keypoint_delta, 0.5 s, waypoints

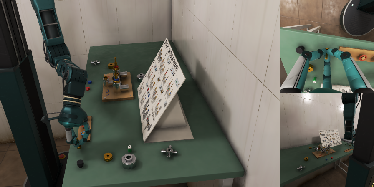R -261 655 793, 0 100 0, 28 0 96, 1, tips 0 -10 152, 6 4 152, -8 4 152. Base. Camera 1544, -2 50 87, 100 5 0

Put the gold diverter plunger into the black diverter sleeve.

R539439668505501504493501497t500507496i490494493m510494494 B500500500
